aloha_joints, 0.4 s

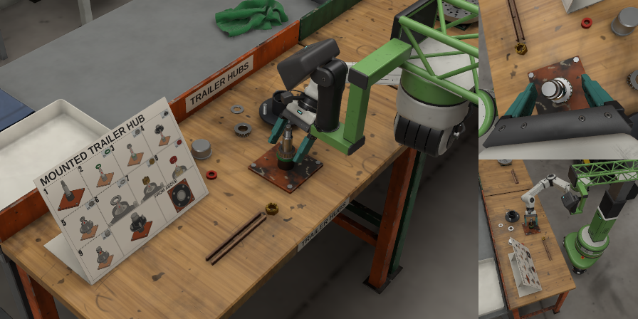R joints 80 73 -103 110 -80 64 -59, 707 -15 71, 6 57 -82, 99 -11 0, 87. Torso joints 442. Base. Camera -147 1054 1280, 51 -53 -68, -72 -69 0
[1.393, 1.276, -1.792, 1.923, -1.404, 1.111, -1.034, 0.93, 0.442, 0.000, 0.000, 0.000]

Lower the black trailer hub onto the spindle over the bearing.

[1.317, 1.397, -1.741, 1.844, -1.376, 1.215, -1.090, 0.93, 0.442, 0.000, 0.000, 0.000]
